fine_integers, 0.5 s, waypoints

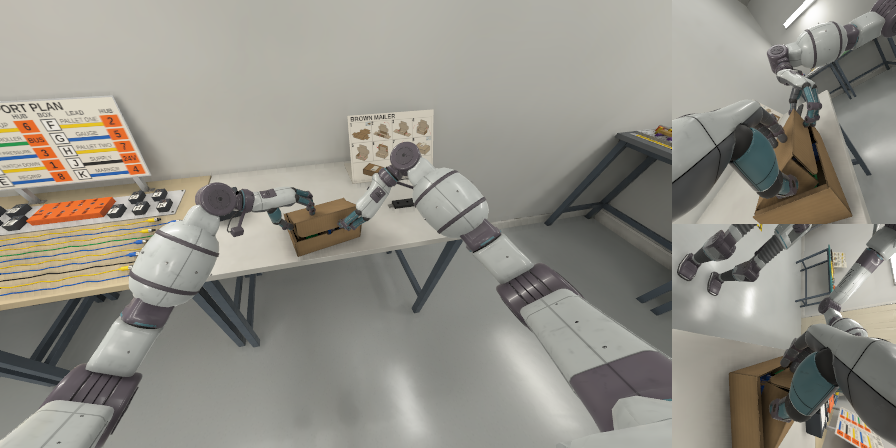R 727 -130 958, 43 45 -78, -80 59 -11, 62, tips 21 16 153, 30 99 155, 6 99 155. L 713 43 983, 21 -40 -89, -34 83 -45, 63, tips 21 -16 153, 30 -99 154, 6 -100 154. Base. Head -7 45. Camera 175 -10 1482, 70 -9 -71, -12 -99 0
72731,-12972,95825,-11597,22031,2681,6221,2075,1633,15309,3009,9894,15489,618,9892,15458,71331,4296,98304,-5865,28729,-6663,6264,2069,-1643,15302,3003,-9918,15438,623,-9976,15448,0,0,0,-1210,7860

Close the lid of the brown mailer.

72423,-13092,94315,-11681,21846,3434,5919,1928,1935,15310,3013,9889,15492,592,9804,15454,70719,4064,96612,-4824,28822,-6640,5933,2171,-1943,15403,2998,-9891,15445,600,-10005,15429,19,-30,-2,-1203,7855
